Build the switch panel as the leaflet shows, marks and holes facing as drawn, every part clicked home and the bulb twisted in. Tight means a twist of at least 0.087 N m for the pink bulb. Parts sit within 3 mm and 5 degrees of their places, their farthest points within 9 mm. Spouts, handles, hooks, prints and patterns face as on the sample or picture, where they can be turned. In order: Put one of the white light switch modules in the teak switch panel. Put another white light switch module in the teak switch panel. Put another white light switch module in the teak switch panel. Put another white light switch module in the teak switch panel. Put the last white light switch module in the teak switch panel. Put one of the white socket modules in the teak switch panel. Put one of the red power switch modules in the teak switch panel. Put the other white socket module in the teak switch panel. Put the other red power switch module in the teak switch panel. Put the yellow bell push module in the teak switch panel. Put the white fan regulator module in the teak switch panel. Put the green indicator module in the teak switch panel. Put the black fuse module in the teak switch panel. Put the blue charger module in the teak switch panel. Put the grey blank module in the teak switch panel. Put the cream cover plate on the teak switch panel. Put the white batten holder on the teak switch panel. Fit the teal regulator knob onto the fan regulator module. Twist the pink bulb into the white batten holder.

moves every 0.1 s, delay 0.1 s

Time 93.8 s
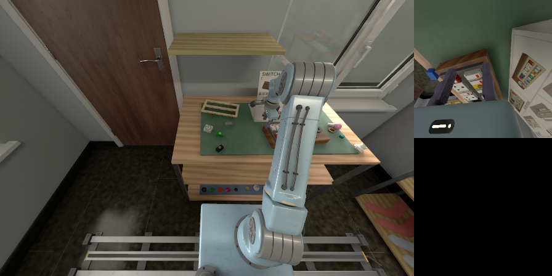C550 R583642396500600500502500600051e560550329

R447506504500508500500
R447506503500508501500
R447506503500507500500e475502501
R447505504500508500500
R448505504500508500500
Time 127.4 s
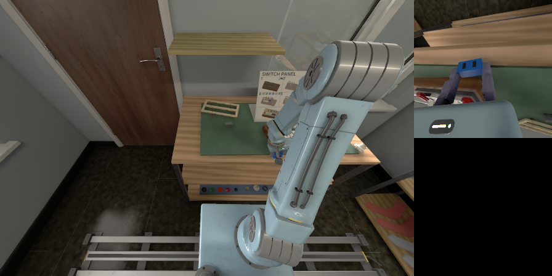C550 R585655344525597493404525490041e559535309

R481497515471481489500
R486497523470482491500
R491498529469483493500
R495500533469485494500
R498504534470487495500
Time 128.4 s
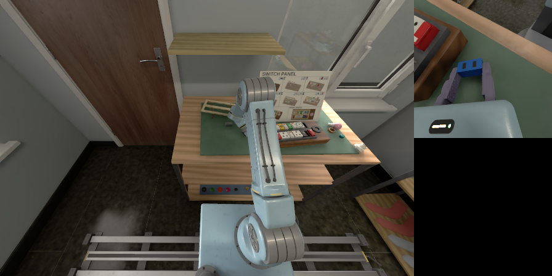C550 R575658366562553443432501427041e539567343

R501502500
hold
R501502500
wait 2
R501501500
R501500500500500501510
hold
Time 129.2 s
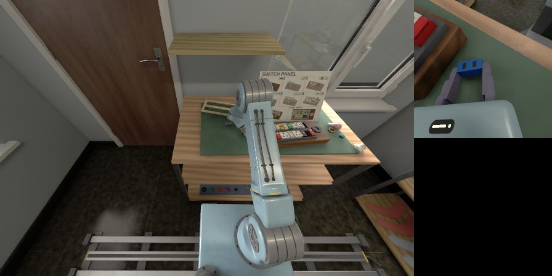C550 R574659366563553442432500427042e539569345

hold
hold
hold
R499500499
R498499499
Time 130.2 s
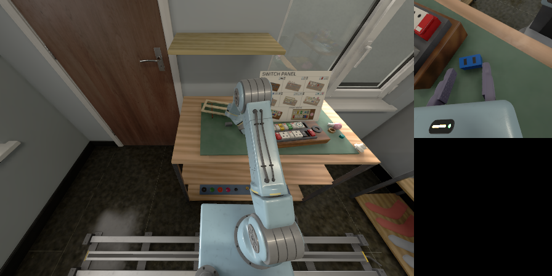C550 R570655370560557444432500427051e538566343

R500494500515500516500
R505494496520500521500
R506494494523500525500
R507495493524500526500
R507495493524500526500
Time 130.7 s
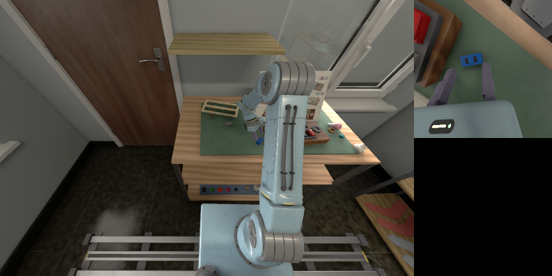C550 R572652368530591472433500426051e556546326

R506497494521500523500
R505499495518501520500
R504502497512501513500
R503504499506500507500
R500504500502500503500
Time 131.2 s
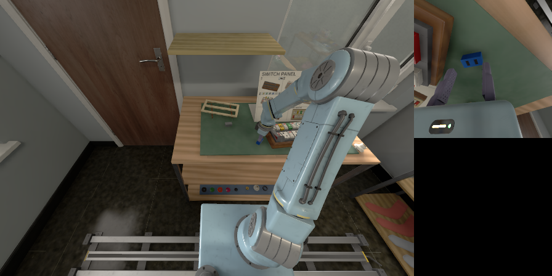C550 R574652366502600499432500427051e569539313

R500502499501500502500
hold
hold
hold
R499509502
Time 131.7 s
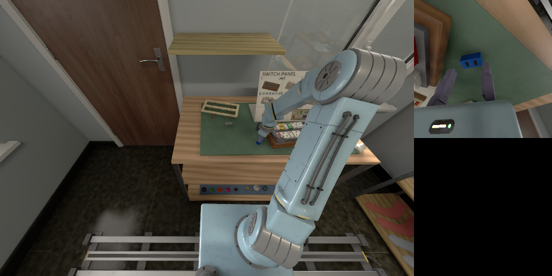C550 R574652366500600500432500426051e572539312

R499517504
R500515504
R501508501500500499460
R500504500500500499460
R499502500500500500460
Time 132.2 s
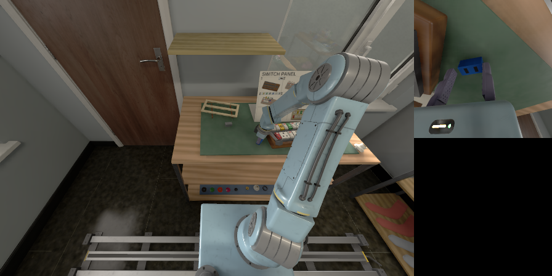C550 R574658367500600500432500426049e572543317

R500500500500500500460
R500500500500500500490
R500500500500500500490
R500499500500500500490
R500493500
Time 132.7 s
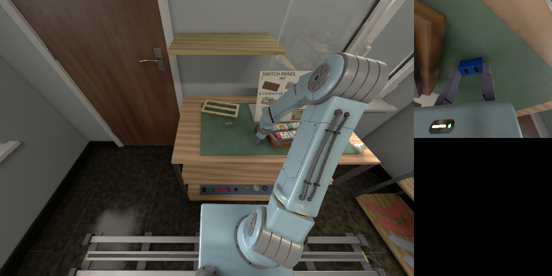C550 R574658367500600500432500426041e572543317

R501486501
R505474501500499500500
R511465501
R524463501500497500500
R537469502500495501500
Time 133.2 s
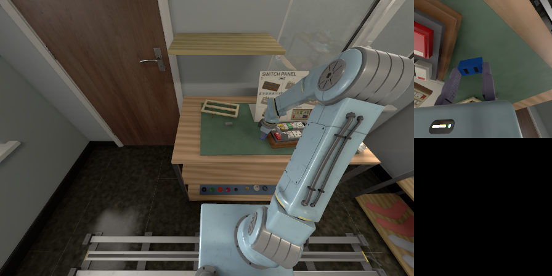C550 R577646367501600500434500425041e572538310

R548482503500494501500
R553492504500493500500
R556498504500489500500
R555500504500485500500
R556500504500479499500
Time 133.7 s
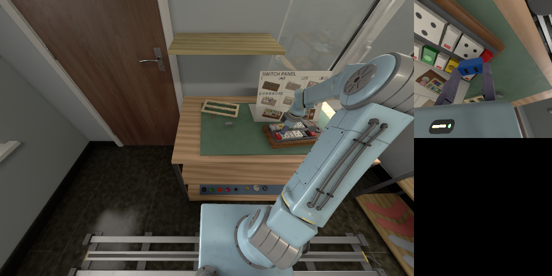C550 R607639369500600500449500414041e586541306

R555500504500474499500
R554500503500471500500
R550501503500470500500
R544502503501473500500
R535504502501479500500
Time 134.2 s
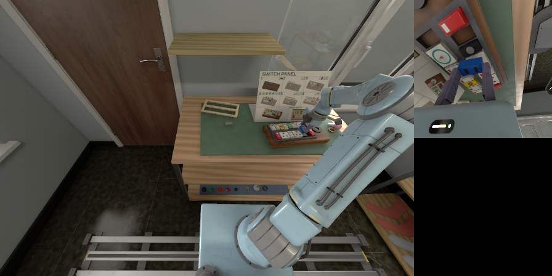C550 R633639371500600500494500400041e600549306

R521506501500486500500
R511507501500492500500
R504504501
R502501500
hold
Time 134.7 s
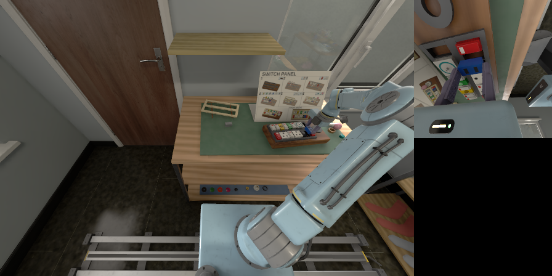C550 R642642371500600500512500401041e608555306

hold
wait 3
R500504500
R501508500
R501512499
R500514499
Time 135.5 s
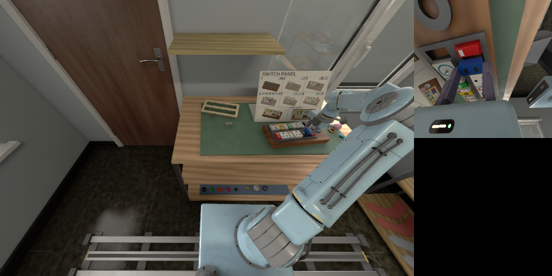C550 R642644371500600500512500401041e608556306

R500514500
R500514500
R500515500
R500519499
R500519499
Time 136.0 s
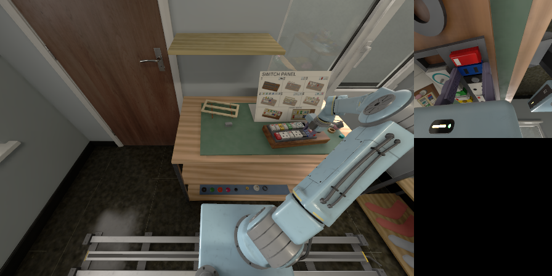C550 R642649371500600501512501401041e610558308

R500522499
hold
R500522499
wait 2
R500512499
R500503499497500500510
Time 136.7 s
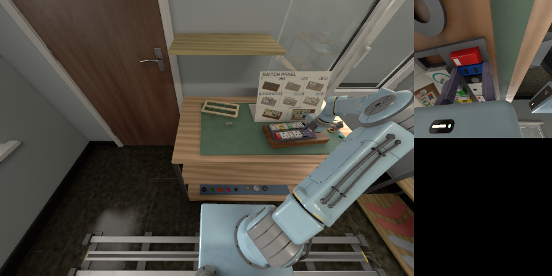C550 R643649372500600502512502401041e611558308

R500501499497500500506
R500501499498500500500
hold
hold
R500499499
R500498498
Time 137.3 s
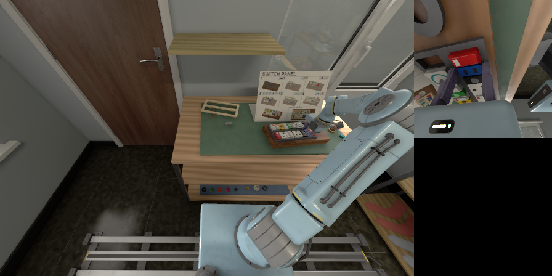C550 R642649371500600500512500401047e610558307

R500492498
R500486500
R497483501500501500500
R491485503500504500500
R478489506500509500500
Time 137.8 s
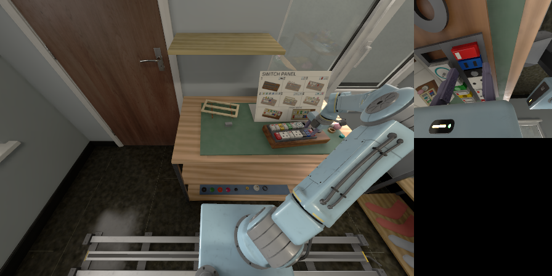C550 R642644370500600500511500401047e608555306

R466494510500513500504
R455498514500517500500
R450500516500520500500
R448502516499521500500
R446503516499522500500
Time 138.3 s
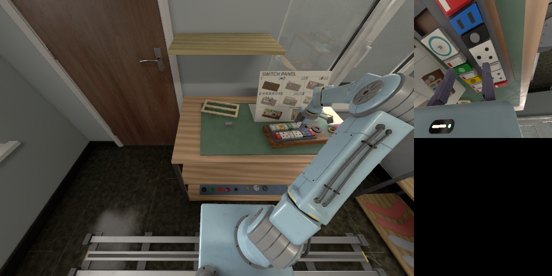C550 R620641377500600500480500402051e593549312

R447503516500521500500
R447503516500521500500
R447504516500522500500
R446504516500522500500
R446503516500522500500
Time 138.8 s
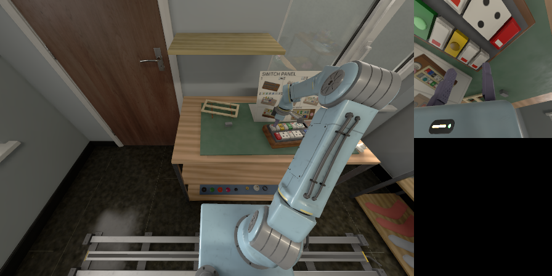C550 R593643385500600500447500415051e581547318

R447503516500521500500
R446503517500522500500e473504514
R448503516500522500500e473506514
R448504516500521500500
R447504515500521500500
